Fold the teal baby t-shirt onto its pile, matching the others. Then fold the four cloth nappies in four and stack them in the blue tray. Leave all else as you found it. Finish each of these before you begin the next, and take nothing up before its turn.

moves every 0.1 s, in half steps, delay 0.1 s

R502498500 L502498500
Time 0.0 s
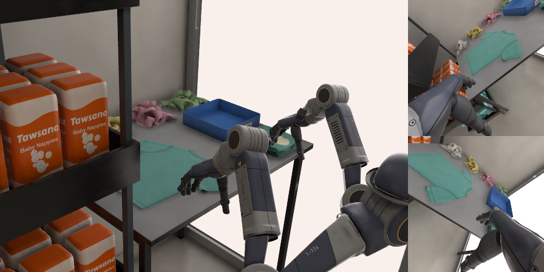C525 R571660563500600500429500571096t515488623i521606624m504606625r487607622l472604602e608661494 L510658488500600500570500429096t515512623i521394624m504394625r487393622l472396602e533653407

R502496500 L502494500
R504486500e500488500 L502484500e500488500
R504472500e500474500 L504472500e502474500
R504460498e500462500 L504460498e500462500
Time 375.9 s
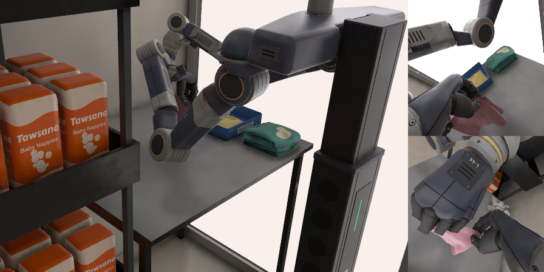C525 R474642625515598515431521431002t517545621i521561625m504562624r487557621l473560609e545620614 L493642605511599511430516430000t515455621i521440624m504440624r487443622l473441610e485643528

hold
hold
hold
hold
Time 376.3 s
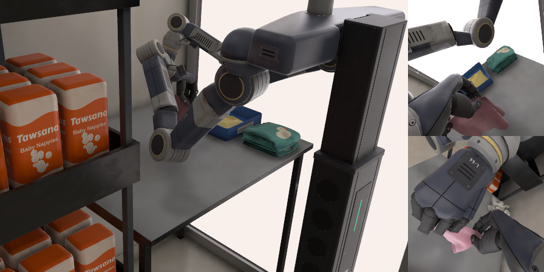C525 R474642625515598515431521431002t517545621i521561625m504562624r487557621l473560609e545620614 L493642605511599511430516430000t515455621i521440624m504440624r487443622l473441610e485643528

hold
hold
hold
hold
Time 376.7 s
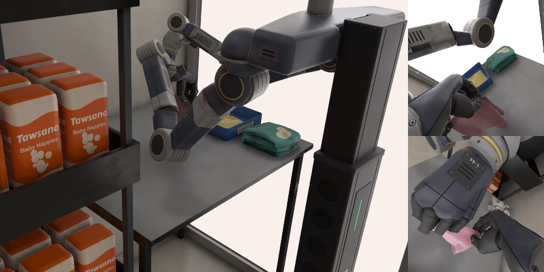C525 R474642625515598515431521431002t517545621i521561625m504562624r487557621l473560609e545620614 L493642605511599511430516430000t515455621i521440624m504440624r487443622l473441610e485643528

hold
hold
hold
hold
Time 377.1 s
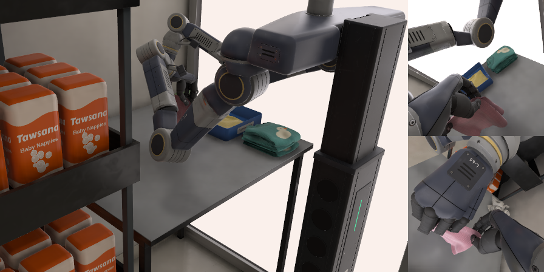C525 R474642625515598515431521431002t517545621i521561625m504562624r487557621l473560609e545620614 L493642605511599511430516430000t515455621i521440624m504440624r487443622l473441610e485643528

hold
hold
hold
hold
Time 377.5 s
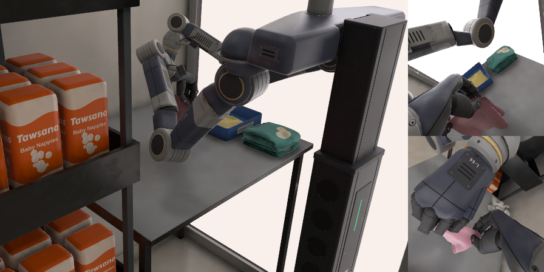C525 R474642625515598515431521431002t517545621i521561625m504562624r487557621l473560609e545620614 L493642605511599511430516430000t515455621i521440624m504440624r487443622l473441610e485643528

R516498518502500498500 L516496518502500498500
R529496535504500496500 L531496537
R538496544506500497500 L538496544502500498500
R540498546507500495500 L538498544
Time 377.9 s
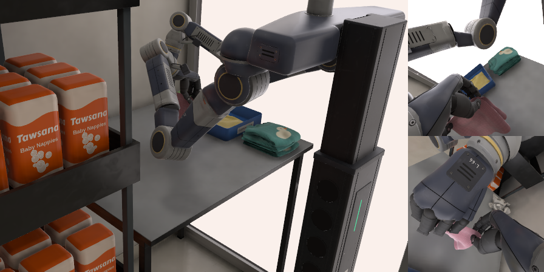C525 R477641630517597517432524431002t517544621i521561625m504562624r487557621l473560609e546620616 L497641611512599512430517430000t515455621i521440624m504440624r487443622l473441610e485642530

R538498544505500494500 L538498542504500498500
R536496540505500494500 L538498542
R538498538505500494500 L538498538504498496500
R537500536505500494500 L539498536
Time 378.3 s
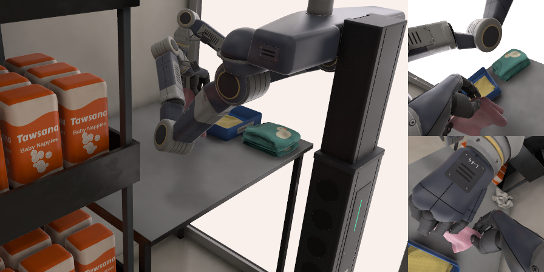C525 R485641640521596520433529432002t517544621i521561625m504562624r487557621l473560609e550620620 L505641620513598514430519431000t515455621i521440624m504440624r487443622l473441610e487640536

R535504534505500494500 L537502534502500496500
R535506532507500495500 L535508532504500496500
R533514529507500495500 L533514531504500496500
R533518529507500495500 L533520529504500496500
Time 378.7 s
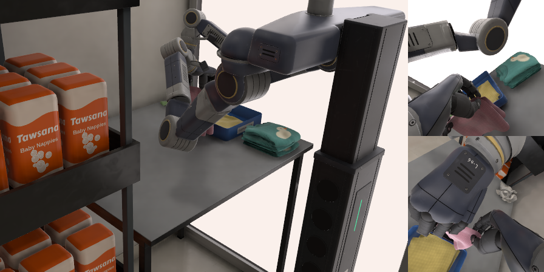C525 R493642648524594524434534433002t517544621i521561625m504562624r487557621l473560609e553621624 L513643628516597516432523431000t515455621i521440624m504440624r487443622l473441610e490640540

R533524529505500494500 L533524529504498496500
R533526529505500494500 L533526529504498496500
R531524529504500496500 L533524529
R531522529504500496500 L533522529504500498500
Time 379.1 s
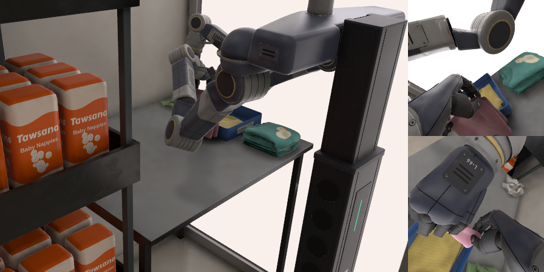C525 R500648655528592528435539435002t517544621i521561625m504562624r487557621l473560609e558624626 L520648636519597518433526431000t515455621i521440624m504440624r487443622l473441610e493641542

R531522529504500496500 L531522529504498498500
R531522529504500496500 L531522529504498496500
R531522529504500496500 L533522529
R531522529 L531522529502498498500
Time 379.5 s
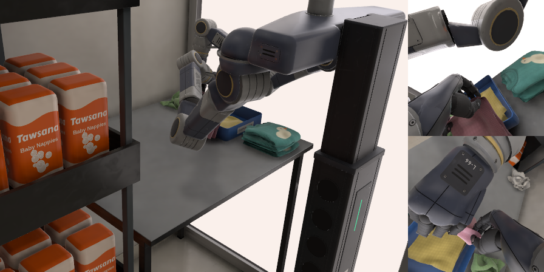C525 R507653662530590530436543436002t517544621i521561625m504562624r487557621l473560609e562626628 L527653643520596521434529431000t515455621i521440624m504440624r487443622l473441610e497640545

R531524529502500498500 L531522529502498498500
R531524527502500496500 L531524529504498498500
R530526525 L531524527
R528526525i499490496 L530526525
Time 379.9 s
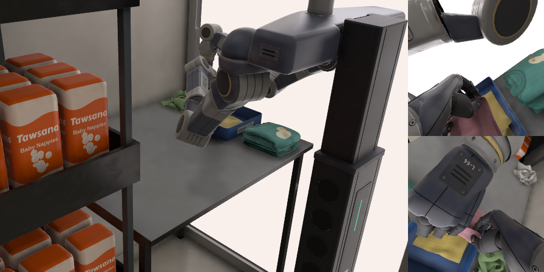C525 R514658669532589531437545437002t517544621i521561625m504562624r487557621l473560609e566628629 L533659650521595522435531431000t515455621i521440624m504440624r487443622l473441610e500639549

R528528525502500500500 L528526525502498500500
R528528525i499490497 L528528525
R526530523 L528532523500498500500
R526532521 L526534523
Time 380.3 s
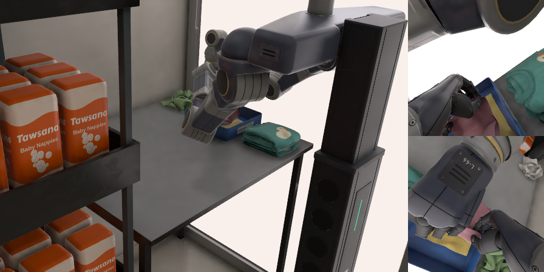C525 R519665675532589532437545437002t517544621i521561625m504562624r487557621l473560609e570630630 L540665656521595523435531430000t515455621i521440624m504440624r487443622l473441610e504638552

R526534523 L526534523
R524534520l500499500 L526534521502498500500
R524536520 L524536520
R522536518 L522534518
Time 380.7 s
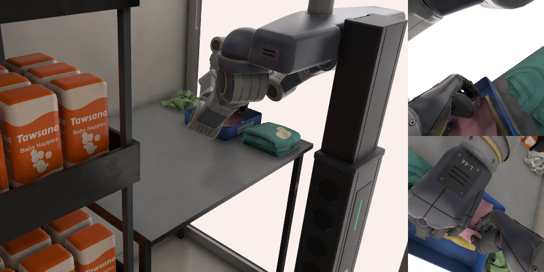C525 R525673680532589532437545437002t517544622i521561625m504562624r487557621l473559609e574631631 L545673662521595523436531430000t515455621i521440624m504440624r487443622l473441610e509635557

R513522509 L513520507500498500500
L504504500
hold
hold
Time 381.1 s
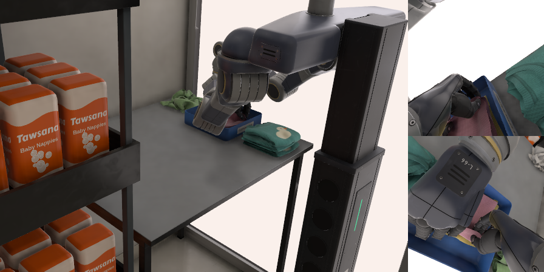C525 R527677683532589532437545437002t517544622i521561625m504562624r487557621l473559609e575632631 L547677664520595523437530429000t515455621i521440624m504440624r487443622l473441610e512634559

L500498496
R502498498
L500498496
R500496496
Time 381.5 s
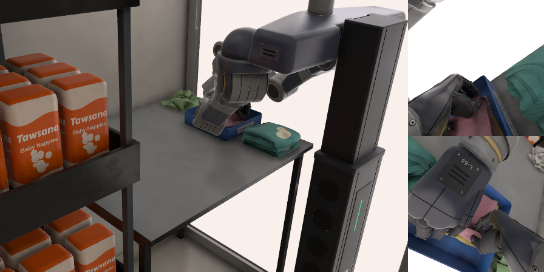C525 R527677683532589532437545437002t517544622i521561625m504562624r487557621l473559609e575632631 L547677664520595523437531429000t515455621i521440624m504440624r487443622l473441610e512634559

hold
L498498496
hold
hold
R502502500498500502500 L502500498498500502500
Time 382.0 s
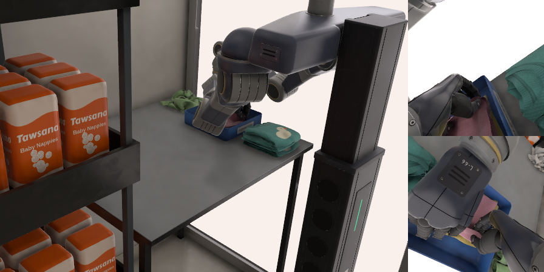C525 R527677683532589532437545437002t517544622i521561625m504562624r487557621l473559609e575632631 L547677664520595523437531429000t515455621i521440624m504440624r487443622l473441610e512634559

R504504500496500504500 L504502500495500506500
R504504500495500506500 L504504500493500507500
R504504500495500506500 L504506500493500505500
R504504500 L506502501496500504500
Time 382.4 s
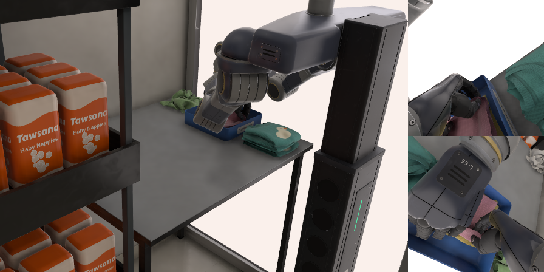C525 R528678683530591530436542436002t517544622i521561625m504562624r487557621l473559609e576632631 L548678665517597520436526428000t515455621i521440624m504440624r487443622l473441610e513632561

R504500502t501512495m501495499 L504500500t501491497i499508498
R506496503t500509497i500492498m501496500 L504496500500500502500t501493498i499507498m500502500
R506496503t500507497i500493498m500497499 L504496500500500502500t501494498
Rt500503499i500495499m500498499r500501500l500502500 L504496500498500502500t501499499i500505499m500501500r500499500l500499500
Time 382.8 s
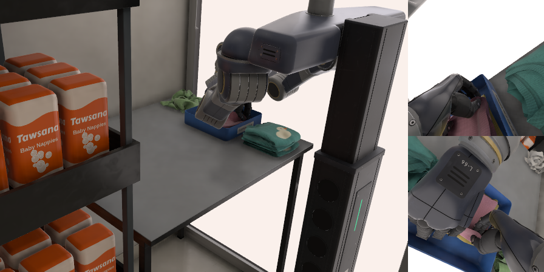C525 R528679684529591528436540435002t517544622i521560625m504561625r487557621l473559609e576632632 L548679666515597517435523427000t515455622i521440625m504440624r487443622l473441610e514630563

R504498500t499494501i500500499m500500499r500505500l500505500 L504498498498500502500t500508501i500500499m500498500r500496500l500496500
R506496503t498487502i500504500m500503500r500508500l500507500 L504498498t500514502i500496500m500495500r500492500l500493500
R506494503t498487502r500506500l500506500 L502496500t500513503m500496501r500494500
R504488500502500498500t499489501i500505501m500503501r500504500l500504500 L502488500t500510502i500495501m500497501r500495500l500495500
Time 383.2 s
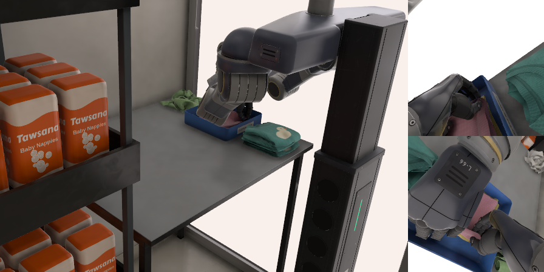C525 R529678685529591528436541435009t516538623i521561624m504562625r487561621l473563609e576631632 L549679666514598516435521427008t515462623i521440624m504438624r487439621l473437610e515628564

R504482500504500496500t500495501r500502500l500503500 L504480500504500496500
R504478500504500496500t500498500 L504478500507500495500t500502500m500499500
R504476500502500496500m500501500r500501500 L502478498507500495500i500499500m500499500
R504476500502500496500 L502478498507500495500
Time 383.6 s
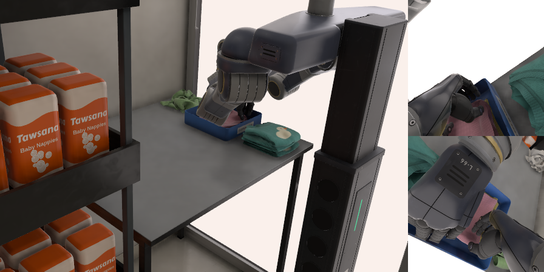C525 R530675686530590530436543436023t515528625i521565625m504565625r487566621l473568609e577631633 L550676667516597518435525428022t515472625i521435625m504435625r487434621l473432610e515628564

R504474500504500498500 L502476498505500494500
R500464496502500498500 L491472487502500496500e479506490
R497454492 L480468476502498498500
R491448489 L475466469502498498500
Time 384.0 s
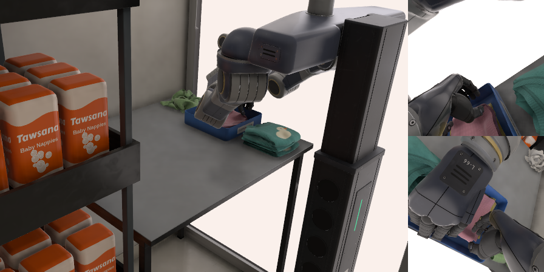C525 R531669687532589532437545437023t515528624i521565625m504566625r487566621l473568609e576629634 L550671667520596522436529429022t515472624i521435625m504434625r487434622l473432610e512630562

R491448489t500499500i500501500m500501500r500501500l500501500 L473464467502498498500t500501500i500499500m500499500r500499500l500499500
R495464491500502500500 L468472461500498500500
R497480494500504500500t500499500i500502500m500501500r500501500l500501500 L463480450498496502500t500502500i500498500m500499500r500498500l500498500
R499486494498506502500i500501500m500501500r500501500l500501500 L459482446496496502500t500501500i500499500m500499500r500499500
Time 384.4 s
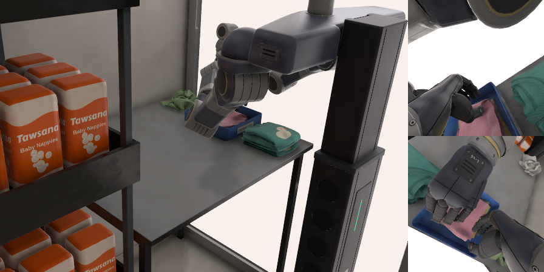C525 R529660685532589532437545437024t515527624i521566625m504566625r487567621l473569609e575626635 L544664660520595524438531428024t515472624i521434625m504434625r487433622l473432610e506636555

R497486494498508502500t500499500i500501500m500501500r500501500l500501500 L459482444496496502500t500501500i500499500m500499500r500499500
R497488494498510502500i500501500m500501500r500501500l500501500 L459484446496496502500t500501500m500499500
R495488491498510502500t500498500m500501500r500502500l500502500 L459486446498494502500i500499500m500498500r500499500l500499500
R495486491498512504500i500501500m500501500r500501500 L459486448498494504500t500501500m500499500r500499500
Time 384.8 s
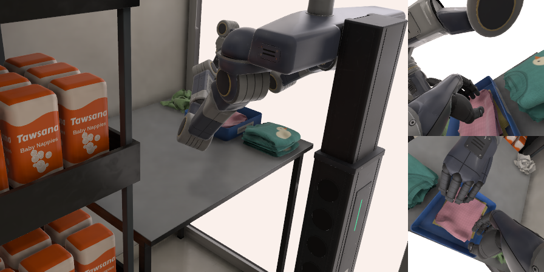C525 R529657684533590529433544440026t515526624i521567625m504567625r487568621l473570609e574626635 L535660648518596522440528425026t515474624i521433625m504433625r487432622l473430610e501642546

R495486489500514504500i500501500m500502500r500501500 L459486450496494504500t500502500i500498500m500499500r500498500l500498500
R495488489498516504500i500501500r500501500l500501500 L459486452496492502500m500499500
R495488489498518504500t500499500i500502500l500501500 L459488452498492502500l500498500
R493486489497520506500r500501500 L459490452498492502500m500499500
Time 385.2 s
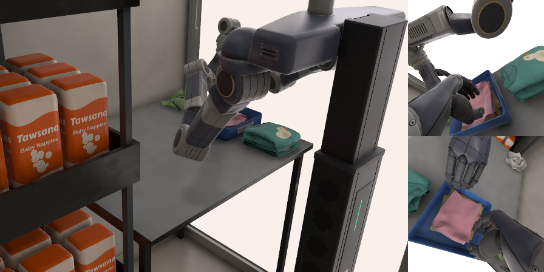C525 R528655682533591523426541447029t515525624i521569625m504569625r487569621l473571609e574626635 L526657638515597521444526421029t515475624i521431625m504431625r487430622l473429610e499646538

R493486487495524508500t500498500m500501500r500501500l500501500 L458490454496492502500t500501500i500499500m500499500r500499500
R493486487495528510500r500501500l500501500 L458490456496492502500m500499500
R493486487497530510500i500501500m500501500r500501500l500501500 L460492458498492502500t500502500i500499500m500499500r500499500l500499500
R495488487497526508500l500501500 L467494467498492500500
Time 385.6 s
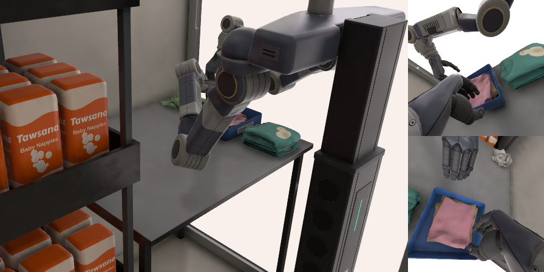C525 R526652680532594515415535460032t514524624i521570625m504570625r487571622l473572609e573628634 L516655628512597520449524417031t515476624i521430625m504430625r487429622l473428610e498650530

R495492487497520506500t501499500m500501500r500501500l500501500 L476496474498494500500i500499500m500499500r500499500
R497494492499518506500 L480496478498494502500
R497494492499518506500t500498500i500501500m500501500r500501500l500501500 L478496478498494502500t501501500i500499500m500499500r500499500l500499500
R497492490499524508500t500499500l500501500 L471494469498490500500
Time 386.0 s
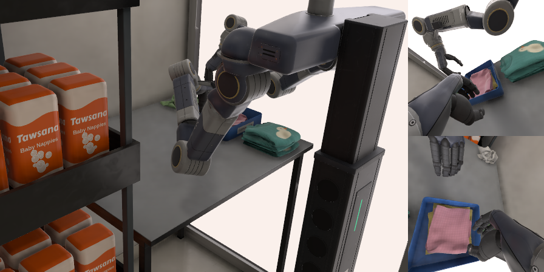C525 R525650678529595508408530475034t515523624i521571625m504571626r487572622l472573609e574630632 L510655622511597520454523414034t514477624i521429625m504429626r487428622l472427610e499652526

R495492485499532510500t500499500i500501500m500501500r500501500l500502500 L464492462498488500500t500501500i500499500m500499500r500499500l500498500
R496494483499534510500t500499500i500501500r500501500 L458492458498486502500t500501500i500499500m500499500
R496494483501532510500m500501500r500501500 L458492460498486502500t500501500i500499500m500499500r500499500
R497496488501526508500 L469494469498488500500i500499500
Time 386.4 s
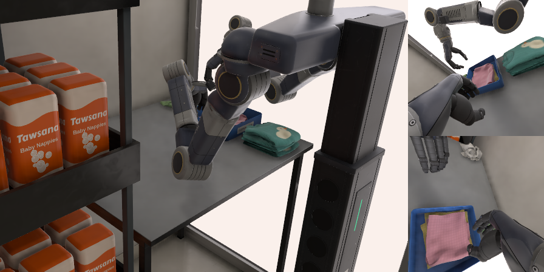C525 R523649675523597501403523496036t515522624i521572626m504572626r487573622l472575609e574635628 L502653614508598520461521410035t515478624i521428625m504428626r487427622l472425610e500653521

R499498490501520506500t500499500i500501500m500501500r500501500 L476496478500490500500t500501500m500499500r500499500l500499500
R499498492502518504500 L478498480498492502500
R499498492502518504500t500499500l500501500 L480496480498492502500t500501500i500499500
R499496492502518504500 L480496480500492500500
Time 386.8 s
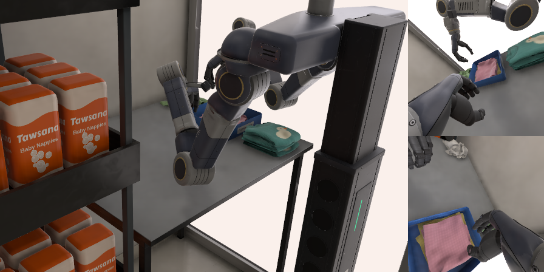C525 R523649673518598498402518513038t515521624i521573626m504573626r487574622l472575609e575639624 L496653608507598519469520407037t515479624i521427625m504427626r487426622l472424610e501655518

R499498490502518504500t500499500i500501500m500501500r500501500 L480496478500492500500t500501500m500499500r500499500
R499498490501518506500 L482496480498490500500
R499498490501518506500l500501500 L480498480498490500500t500501500l500499500
R501496492502520504500 L480498482500490502500e497500490
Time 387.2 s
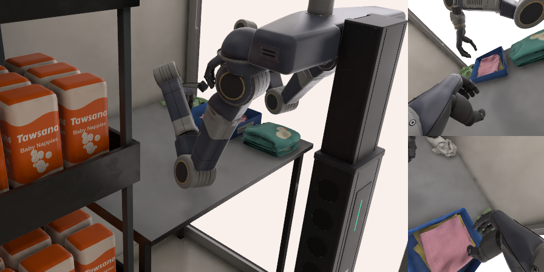C525 R522649671514599497405514527039t515520624i521574626m504574626r487574622l472576609e575642621 L492652604505598519475520405039t515480624i521426625m504426626r487426622l472424610e502655516

R501498490502520504500t500499500m500501500r500501500 L480496482500490502500t500501500i500499500m500499500r500499500
R499498490502518504500 L480496480498490500500
R499498490504518504500i500501500l500501500 L480498480498492500500l500499500
R501498492504520504500 L480498482500490500500
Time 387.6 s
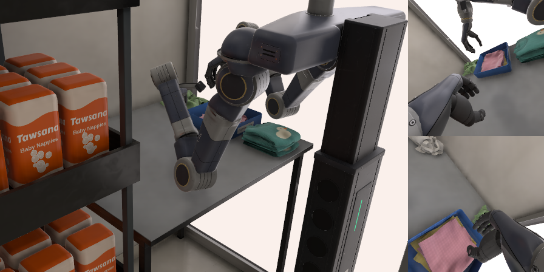C525 R522648670510599496409510540040t515519624i521574626m504575626r487575622l472577609e576644617 L487651600503598518482519403040t515481624i521425625m504425626r487425622l472423610e502656514

R501498490501520506500t500499500 L479498484500490500500t500501500i500499500
R501498490501520506500 L480498482500490500500
R501498490504520504500m500501500r500501500 L480498482500490500500m500499500r500499500l500499500
R501498490504520504500 L481498484498490500500
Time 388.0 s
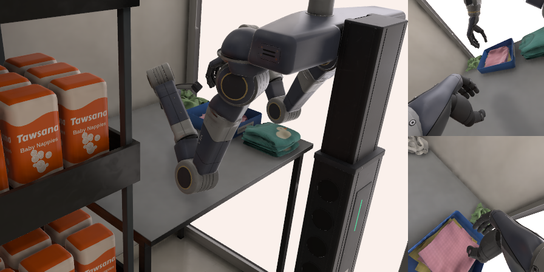C525 R521648668505600497416506554042t515519624i521575626m504575626r487575622l472578609e577647613 L482651597502598518490519402042t515481624i521425625m504425626r487425622l472422610e504657512

R499498490504520504500i500501500l500501500 L479498484498488502500t500501500
R501498490504520504500 L479498484500488502500
R501498490504520504500 L481498484500490500500
L489498489
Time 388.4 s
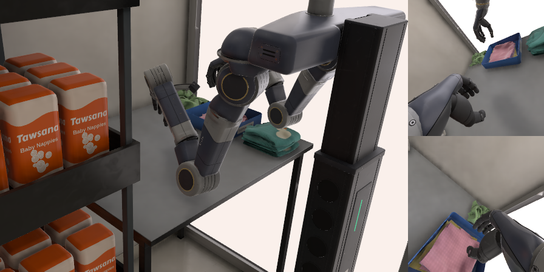C525 R521648666501600499425501566043t515518624i521576626m504576626r487576622l472578609e577650609 L477651593500598518498518402043t515482624i521424625m504424626r487424622l472422610e504657511

hold
R500500500500500500500
hold
L502500498
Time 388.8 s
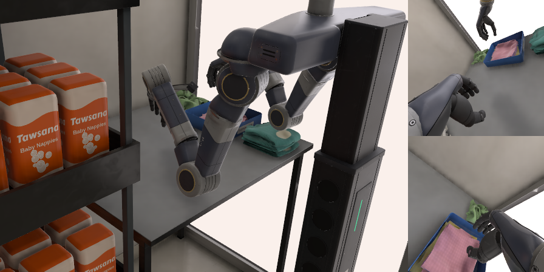C525 R521648666500600500429500570043t515518624i521576626m504576626r487576622l472579609e578650608 L476651592500598518500518402043t515482624i521424625m504424626r487424622l472422610e504657511

hold
R498500504502506500500
R488506517504518502500
R481510526506526505500
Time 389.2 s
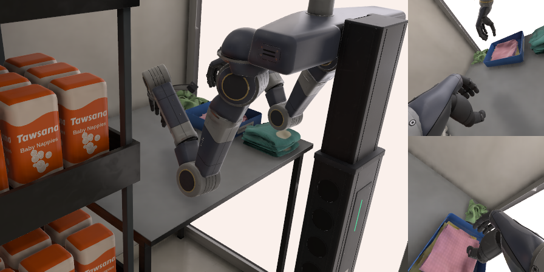C525 R520648667500600501432499573043t515518624i521576626m504576626r487576622l472579609e577650608 L476651592500598518500518402043t515482624i521424625m504424626r487424622l472422610e505657511

R481510528507528507500
R481510528508526505500
R479510528508526505500
R479510528508528505500
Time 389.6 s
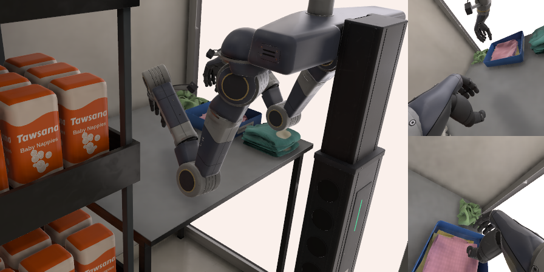C525 R515651674497600506448494585043t515518624i521576626m504576626r487576622l472579609e576650607 L476651592500598518500518402043t515482624i521424625m504424626r487424622l472422610e505657511

R481510526508528503500
R481510528508528503500
R479510528510528503500
R479510528510526503500
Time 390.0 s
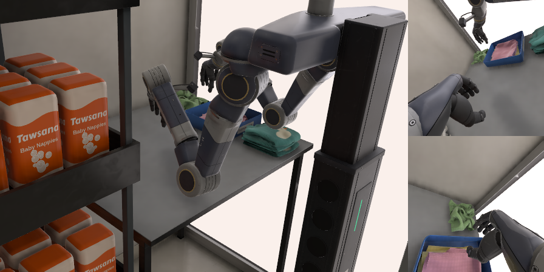C525 R511654681496599512468488594043t515518624i521576626m504576626r487576622l472579609e572649608 L476651592500598518500518402043t515482624i521424625m504424626r487424622l472422610e505657511

R479510528508526503500
R479510528508528501500
R481510528508528501500
R484506521508520501500
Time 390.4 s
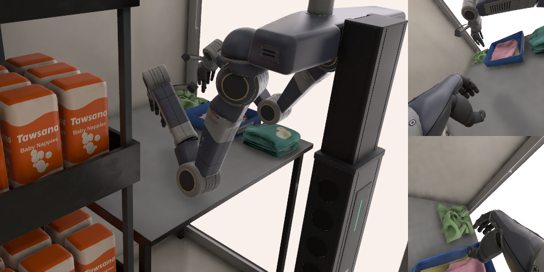C525 R506656687498598518488482598043t515518624i521576626m504576626r487576622l472579609e568645609 L476651592500598518500518402043t515482624i521424625m504424626r487424622l472422610e505657511

hold
R500498500502502500500
hold
hold
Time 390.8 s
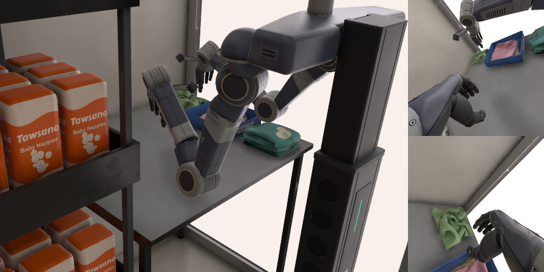C525 R504657690499598521495479598043t515518624i521576626m504576626r487576622l472579609e565643610 L476651592500598518500518402043t515482624i521424625m504424626r487424622l472422610e505657511

R492518501494502501500 L494502483504492500500
R481538506488504501500i500499500l500499500 L487504467508486501500
R477542508486504499500 L484504460510484501500
R477542508486504501500m500499500r500499500 L484504460510484501500
